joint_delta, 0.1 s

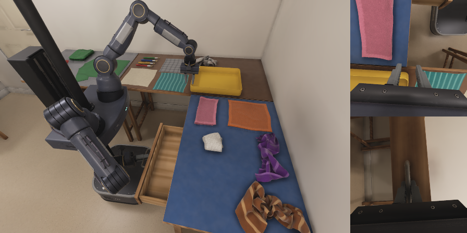R joints 45 111 -13 105 -63 -109 -134, 321 -135 718, 94 33 -6, 6 1 100, 10. L joints 14 40 9 82 -30 59 -86, 539 296 967, -1 0 -100, -100 9 1, 33. Torso joints 577. Base. Camera 597 -612 1589, -13 68 -72, 99 13 -5

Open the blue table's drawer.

R505509487506494491485491 L500499500501500500500500 B500500500
